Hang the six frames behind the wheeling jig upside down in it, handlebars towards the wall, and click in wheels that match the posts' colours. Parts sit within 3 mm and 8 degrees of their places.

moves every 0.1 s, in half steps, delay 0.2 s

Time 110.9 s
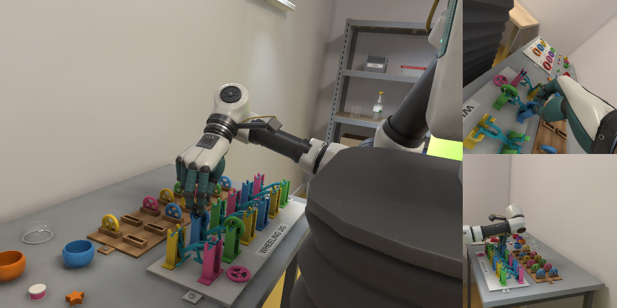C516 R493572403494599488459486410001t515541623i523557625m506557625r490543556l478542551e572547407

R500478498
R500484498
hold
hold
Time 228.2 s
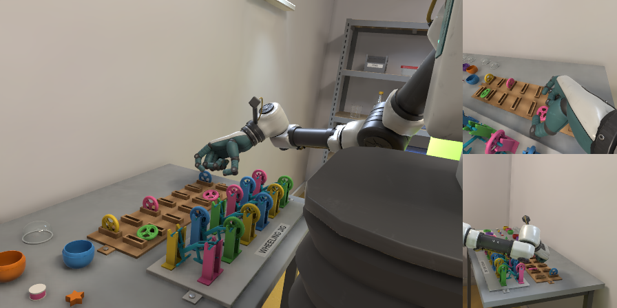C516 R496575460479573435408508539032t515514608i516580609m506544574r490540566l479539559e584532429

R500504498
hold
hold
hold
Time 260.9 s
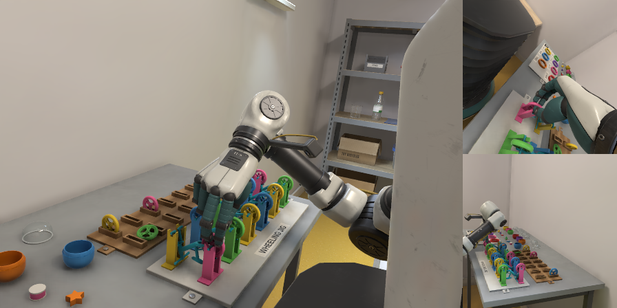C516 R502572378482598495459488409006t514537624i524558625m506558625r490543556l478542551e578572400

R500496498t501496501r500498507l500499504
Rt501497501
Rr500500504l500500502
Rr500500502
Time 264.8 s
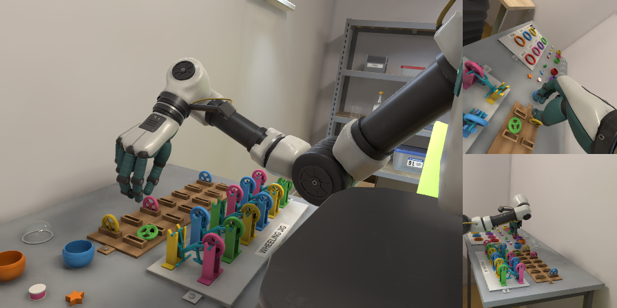C516 R465565398487599502456496410017t515531624i523563626m506563625r490541566l479539559e543543388

R463516520
R481506510
hold
hold
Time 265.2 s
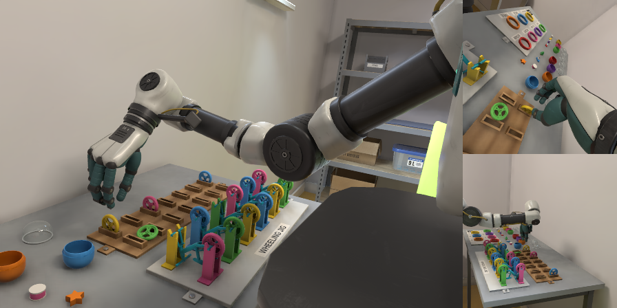C516 R452572405488599505456499410017t515531624i523563626m506563625r490541566l479539559e532534389

hold
R500496498
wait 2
R500512498
R498528498502500500500t500504500i500494500m500495500
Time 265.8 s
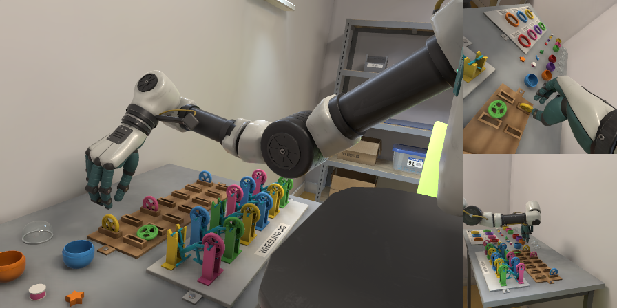C516 R451573405488599506455499411017t515531624i523563626m506563625r490541566l479539559e531534389

R499540496
R499536496t500504500i500493499m500495500
R501524496t500504500i500493499m500495500
R501508496t500504500i500494500m500495500
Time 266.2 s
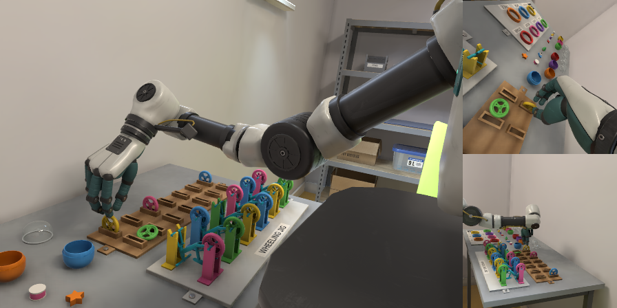C516 R451579405488599506455500411009t515534624i523558626m506559625r490541566l479539559e531534389

Rt500499500i500501500m500495500
Rt500502499i500499499m500499499
Rt500509497i499496498m500497498r500500499l500500499
Rt501517494i498492497m500495496r500500497l501500497
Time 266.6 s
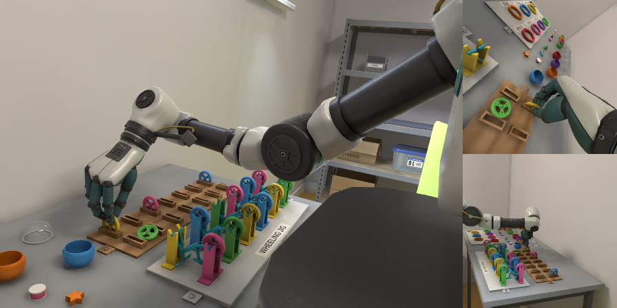C516 R451581405487599506455500411005t515534625i524555626m506554626r490541566l479539559e532535388

Rt502520493i498490497m500492496
Ri498490496r500500497l501501497
Rr500500497l501500497
Rt502517494l500500498
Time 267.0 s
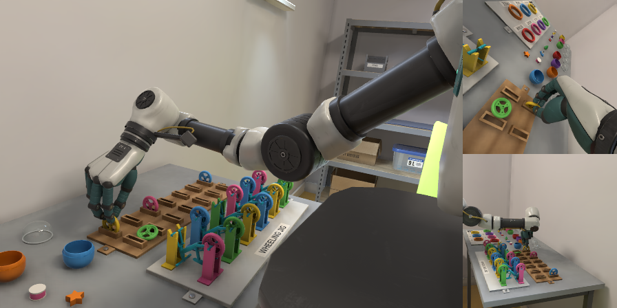C516 R451581405487599506455500411002t515537624i524554626m507554625r490541563l479539557e532535388

Rr500500497l500500498
R502480498
R502450498r499500497l500501498
R505418497
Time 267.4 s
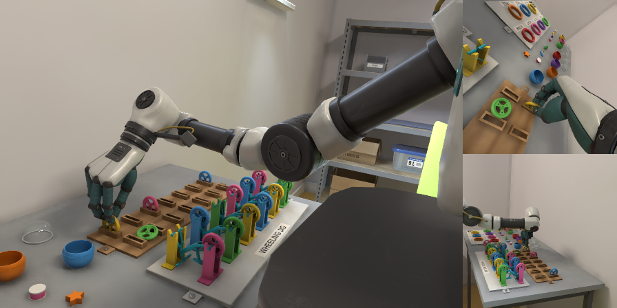C516 R450581405487599506455500411002t515537624i524554625m507554625r491540560l479539554e532535388

R510402492
R529408480r500501499l500501499
R555428465498500502500
R580458454496500501500
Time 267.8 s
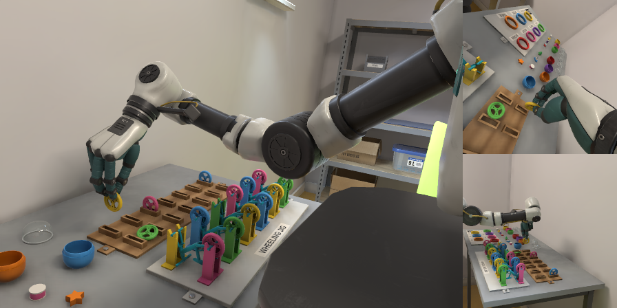C516 R451569405487599506455500411002t515537624i524554625m507555625r490540558l479540552e532534389

R594480447496500501500r500501499l500501499
R599494444496500501500
R599498442494498501500
R589500448494498501500r500501499
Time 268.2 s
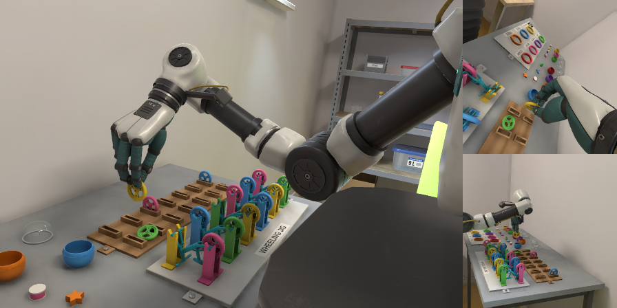C516 R467559396486599505455498411002t515537624i524554625m507555625r490542557l478542551e542542389

R573500459
R549500472
R526498483498500500500
R510498492
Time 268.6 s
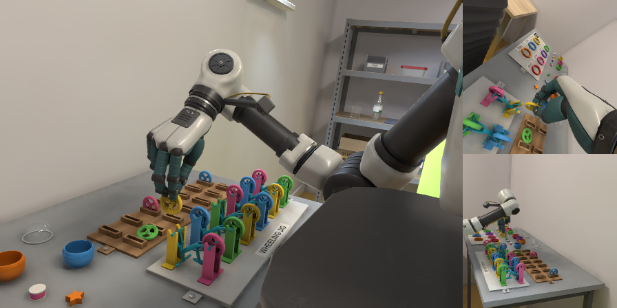C516 R482559388485599502456495411002t515537624i524554625m507555625r490542556l478542551e559549387

hold
R501498496
hold
hold
R500516498500502500500t503521492i497489496m498491496
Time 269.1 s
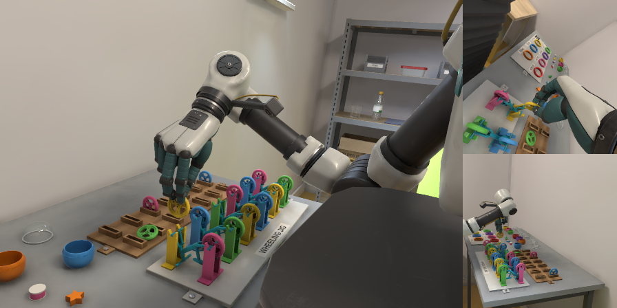C516 R485559386485599501456495411002t515537624i524554625m507555625r490543556l478542551e562550387

R498536498502506498500i497489495m498490495
R499542496i497488495
R501534496
R500530498
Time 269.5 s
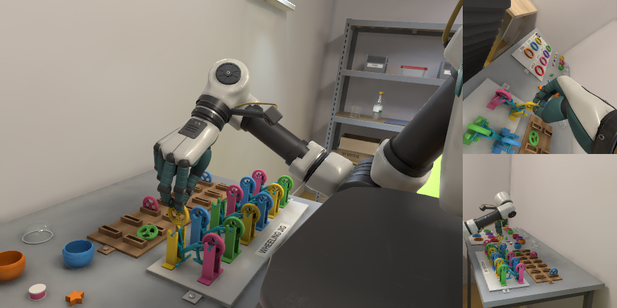C516 R485564386486599502454495412001t515538624i523554626m506554625r490543556l478542551e564551386

R500532498m500491495
R500530498
R500524498
R500520498
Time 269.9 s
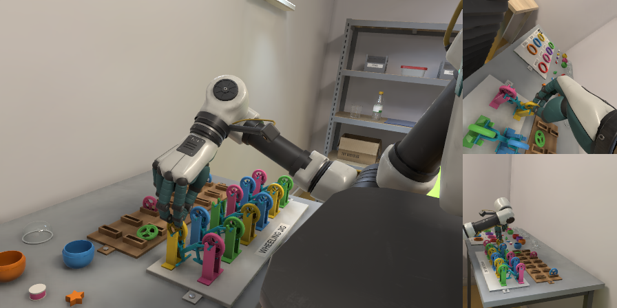C516 R485570385486599503453496412001t515538624i523554625m506554625r490543556l478542551e566553383

R500526498
R500526498t502521491i498489495
R500524498
R500514500
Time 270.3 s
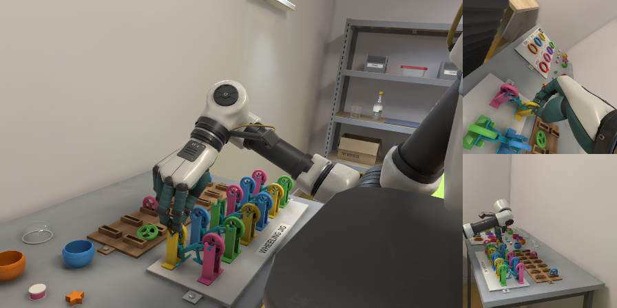C516 R485572385484599503454495412001t515537624i523553625m506554624r490543556l478542551e566553383

R500500500
R500486500
R500476498
R500476498
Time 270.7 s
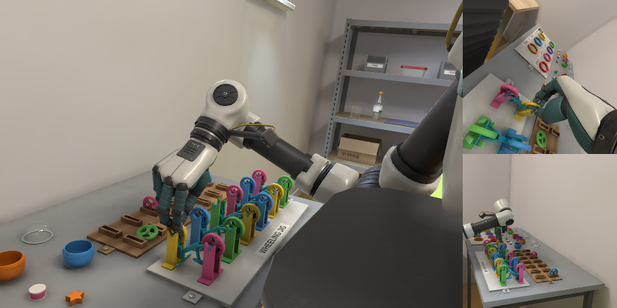C516 R485571385485599503453496412001t515537624i523554625m506554624r490543556l478542551e566553383

hold
hold
hold
hold
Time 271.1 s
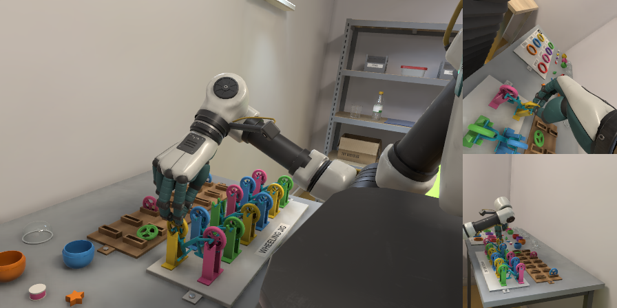C516 R485569385486599503453496412001t515537624i524554625m506554625r490543556l478542551e566553384

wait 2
R501508496
R501518496t502516494i498492497m500492496
R501516496t501506498i499497499m500497499
R500506498t500499500i500501500m500501500
Rt500497500i500503500m500503500
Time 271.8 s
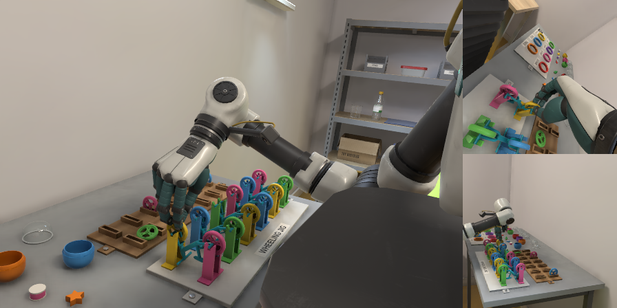C516 R485571385486599503453496412002t515537624i523554625m506554625r490543556l478542551e566553383

Rt500495500i500505500m500505500
Rt500494500i500508500m500507500r500500503l501498504
Rt500496500i500506500r500499504l500499503
Rt500499500r500498507l501498506
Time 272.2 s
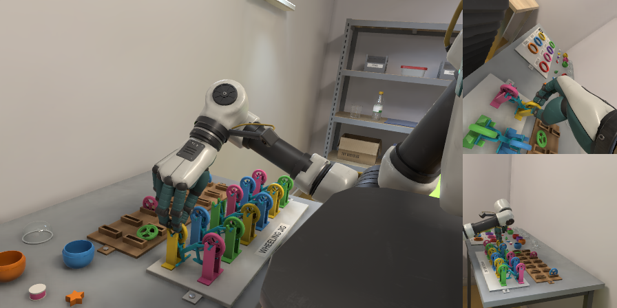C516 R485572386486599503453496412010t515533624i523558625m506558625r490543556l478542551e566553383

Rr500499504l500499503
Rr500500504l500500503
Rr500500502l500500502
Rr500500502
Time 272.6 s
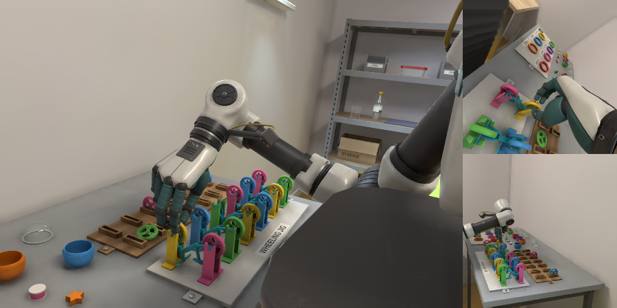C516 R485572386486599503453496412017t515531624i523563625m506563625r490541562l479540556e566553383

Rr500500502
Rr500500502l501500501
R500486498r500499501
R500466498r500499501
R500452498l500500501
R501450496
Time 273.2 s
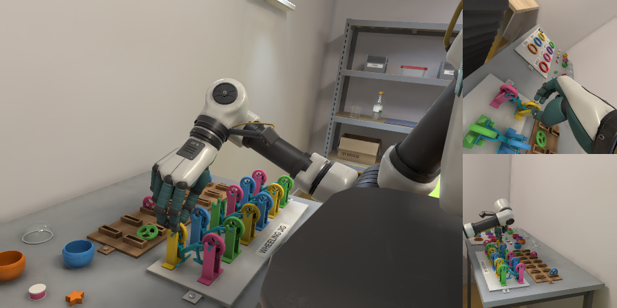C516 R485570386486599503453496412017t515531624i523563625m506563625r490540566l479540559e566553383

R500464498
R500480498
R500492498
hold
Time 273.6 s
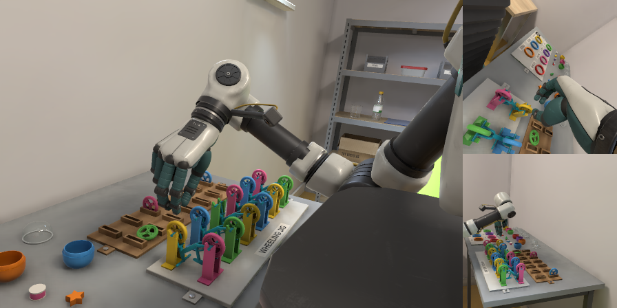C516 R485563386486599503453496412017t515531624i523563625m506563625r490540566l479539560e564551385

hold
Rt500499501i500502501m500499500
Rt500490503i500513503m499493496
Rt500475503i498528503m499482477
Rt500464499i494534499m500482461
Rt501467496i495529495m501489461
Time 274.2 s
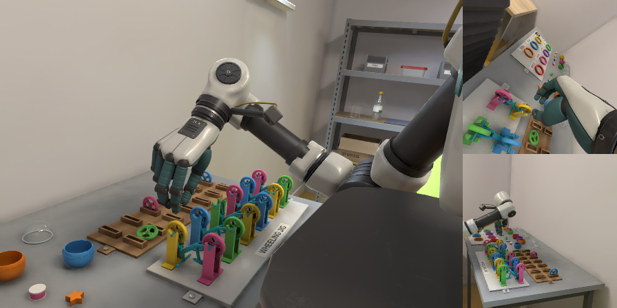C516 R485562386486599503453496412020t515528625i524567627m506561624r490540566l479539560e564551386

Ri494516495m501498473
Rt500490498
Rm500501494
hold
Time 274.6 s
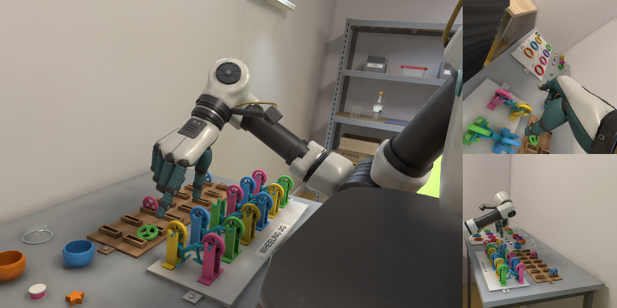C516 R485562386486599503453496412062t515494624i518599626m506543583r490540566l479539560e564551386

Rt500501501i499500500m500500499
R498496502498506498500t500513501i499489500
R494494507495516493500t500512501
R489494514492526488500t500513501i500490500
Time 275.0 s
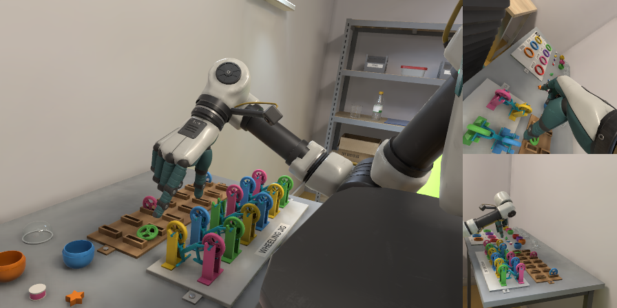C516 R485562386486599503453496412070t515488623i515601625m506544574r490540566l479539560e564551386

R484494515491530484500t500511500i500491500
R484494517489532483500t500512500i500490500
R482494516489534483500t500511500
R484494517489534485500t500503500i500498500
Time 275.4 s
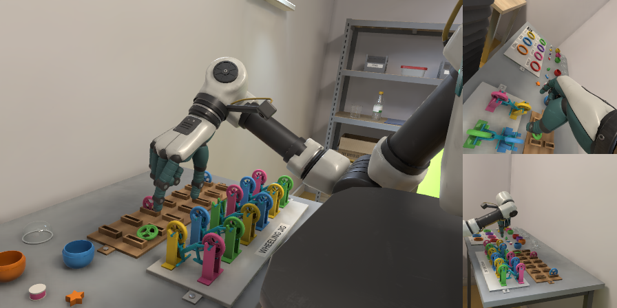C516 R483562388493600500441496419047t515503625i515588626m506543574r490540566l479539560e562550387

R484496515489532485500t500511499i501490499m500500498r500500498l500500498
R486496517489532485500t500501500i500496500m500501500r499500500l500499500
R484498517487532487500t500510499i501488498m500500498r500501498l500500499
R484498517486534489500t500498500i500505500m500500501r500500501l500500501
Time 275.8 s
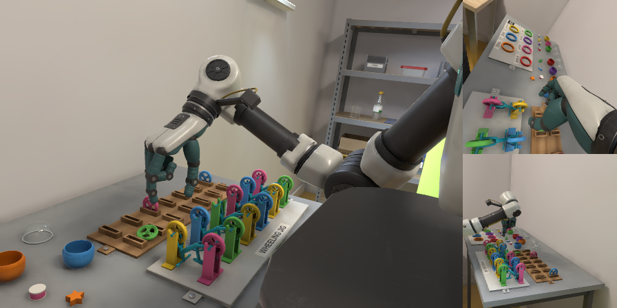C516 R480561391503600492424497435033t515513625i515579626m506543574r490540566l479539559e559548389

R486498517484534488500t500498500i500505500
R486498517484532488500
R486500517484532490500
R486500517484532490500
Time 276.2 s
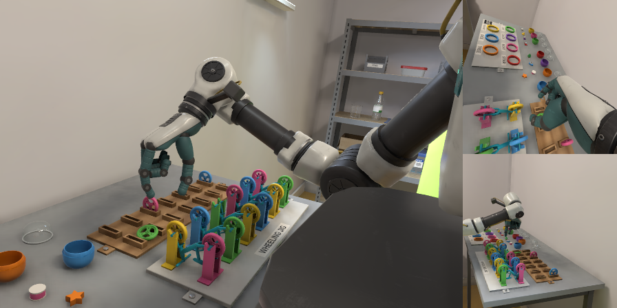C516 R478562395509598481411499454028t515517624i515577625m506544574r490540566l478539559e558547391

R487502520483534492500
R487502520483534494500
R488506518483532494500
R488504516480532496500
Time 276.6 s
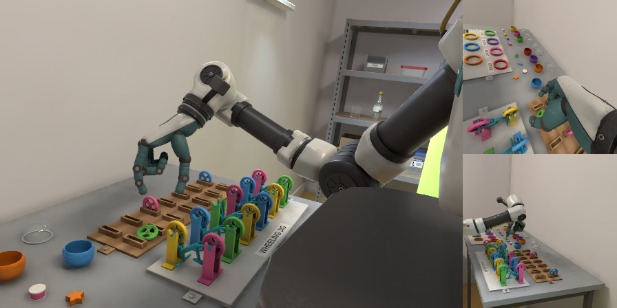C516 R475562398510594467403501474031t515515624i515579625m506544574r490540566l478539560e558545392

R486506517480532496500
R488506518480534498500
R488506518482532500500
R490508518482532500500
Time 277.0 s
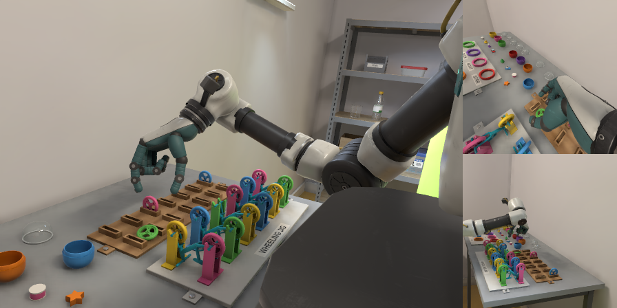C516 R472563402504589454400503496031t515515624i515579625m506544574r490540566l478539560e560545394

R490510516482532500500
R490512516481532502500
R490518516481532504500
R493532513483528502500
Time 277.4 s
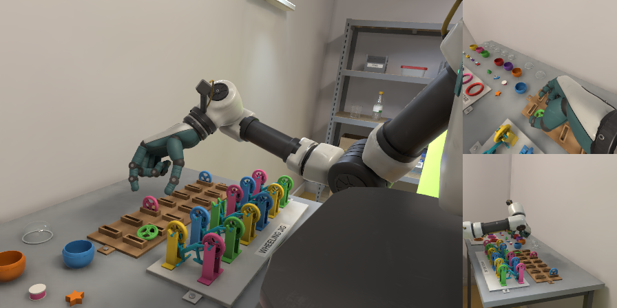C516 R469565405493582443402504517031t515515624i515579625m506544574r490540566l478539560e562545394

R499548504489520502500
R504556499494512501500
R507558495
R505542495
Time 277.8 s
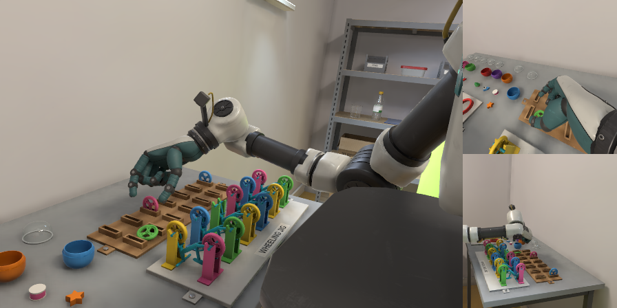C516 R467571408481575436406506534031t515515624i515579625m506544574r490540566l478539560e566547392

R503524495
hold
R503500497
R500498498
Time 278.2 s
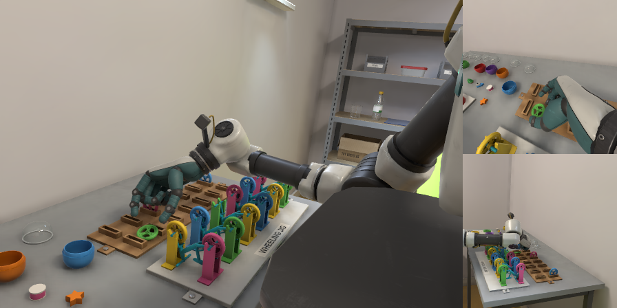C516 R468580408479574436407506536031t515515624i515579625m506544574r490540566l478539560e567549389

hold
hold
hold
R501506496
R501516496
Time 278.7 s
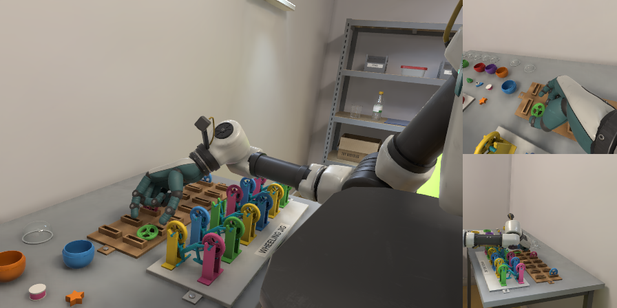C516 R468581408479574436407506536031t515515624i515579625m506544574r490540566l478539560e567549389

R501522496
R500522498
R501520496
R501518496
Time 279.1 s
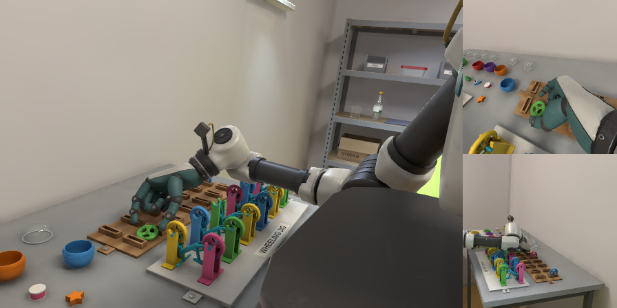C516 R468584407479574436407506536031t515515624i515579625m506544574r490540566l478539560e567550388

R501512496
hold
hold
hold
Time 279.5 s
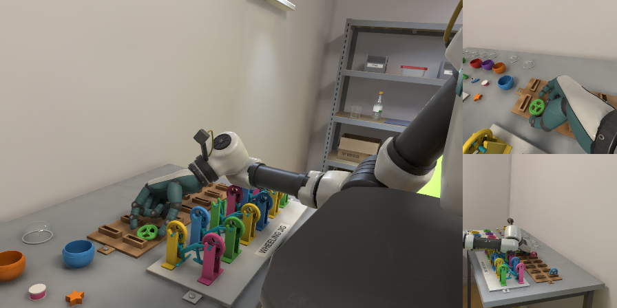C516 R468587408479574436407505536031t515515624i515579625m506544574r490540566l478539560e566550388

hold
R503506495500500498500
R503504495502502498500
R503504495504504499500
R503502495504504499500
R504500493504504499500
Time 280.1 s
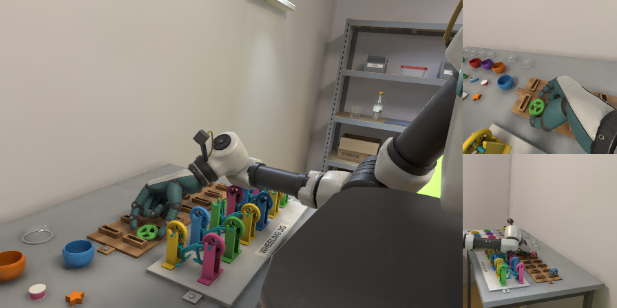C516 R468587408479575437407505537031t515515624i515579625m506544574r490540566l478539560e566550387

R501498494504504499500
R499496496504504499500
R498494498504502499500
hold
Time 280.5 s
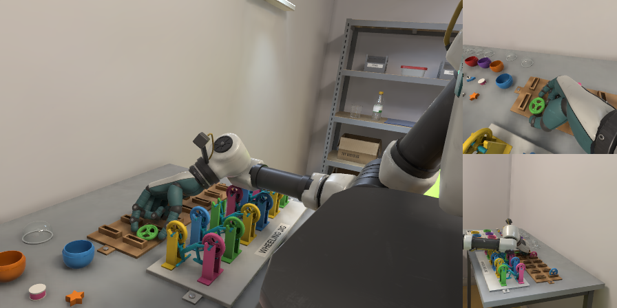C516 R469588407478577440408504539031t515515624i515579625m506544574r490540566l478539560e568551386

hold
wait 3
R503498497
Rt500506500i500495500
hold
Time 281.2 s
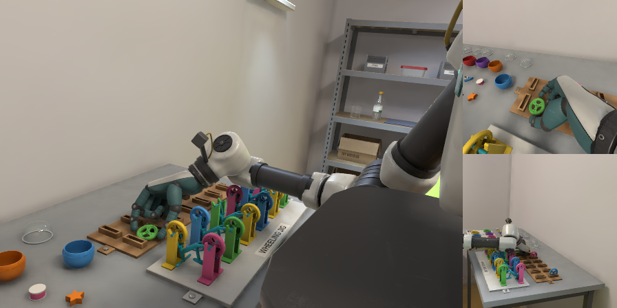C516 R468588407478578442409504540031t515515624i515579625m506544574r490540566l478539560e568551386

Ri500495500
Rt500504500i500496500
Rt500501500i500499500
Rt500503500i500497500r500500499
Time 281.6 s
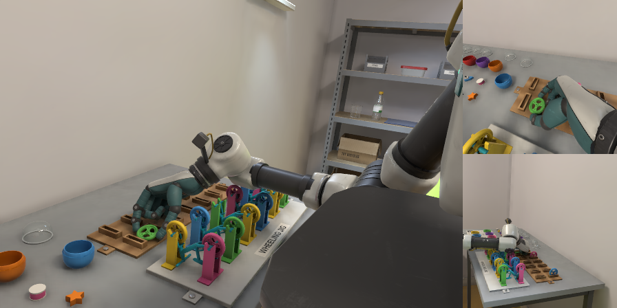C516 R469588407478578442409504540024t515520624i515574625m506544574r490540566l478539560e569552386

Rt501508499i501493499m500500497r500500497l501500498
Rt501510498i501490498
Rt501511498i501489498m500500497r500500497l501500497
Rm500500497r500500497
Rm500500497r500500497l501500498
Rm500500497r500500497l500500498
Rm500500497r500500497l500500498
hold
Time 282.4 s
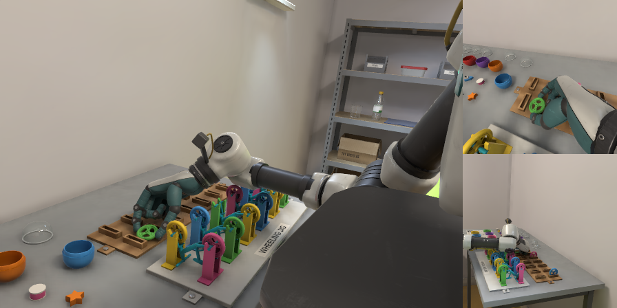C516 R469588407478578442409504540022t515521624i515573625m506544569r490540561l479539556e569552386

R500492498t500510498m500500497r500501497l500501498
R500484498
R504470501502498500500
R507456508504496499500m500501498r499501499l500501498
R510454521509494496500
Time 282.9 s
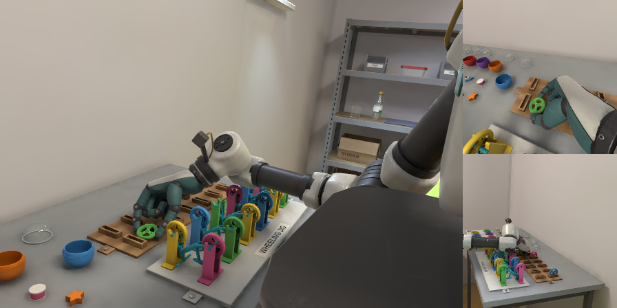C516 R468587407478578441409504540022t515521624i515573625m506544565r491540558l479540553e569551386

R515462532518494492500
R520474539525494491500t501510498r500502499l500501499
R523480542529494490500
R523484544531494489500
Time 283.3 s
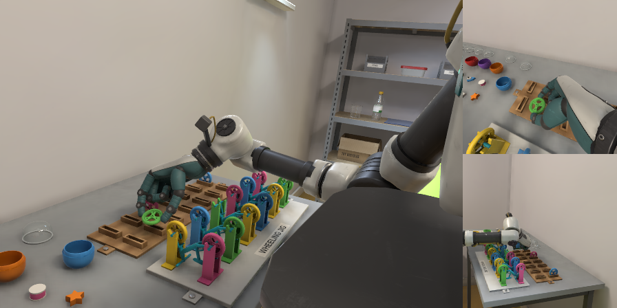C516 R470580411482582446407504538022t515521624i515573625m506545563r490541557l478541551e570549391

R523486544531496489500
R525488544529496490500
R524490546529496490500
R526492547531498490500
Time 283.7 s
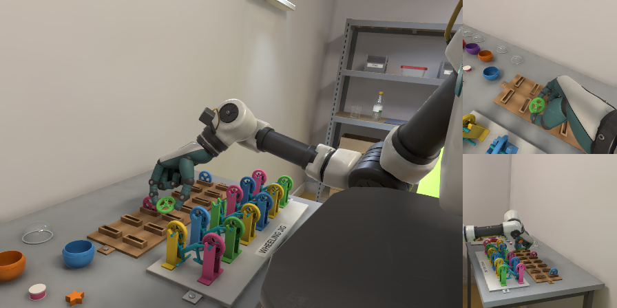C516 R475578419489591460406504535022t515521624i515573625m506545563r490543556l478542551e571545395

R524494546531498490500
R526496547531500490500
R524494546531500490500
R526496547531500490500
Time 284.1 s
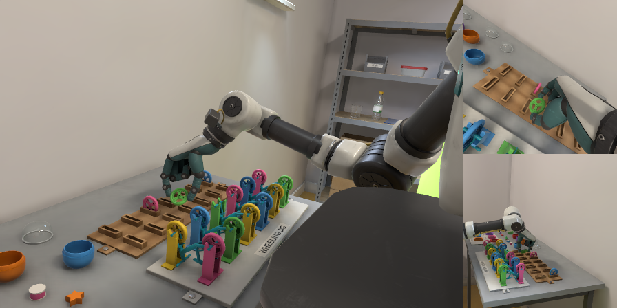C516 R481577431497598482406503534022t515521624i515573625m506545563r490543556l478542551e574543399

R526496547531502490500
R526498547531502490500
R524498546531504490500
R524500546529504490500
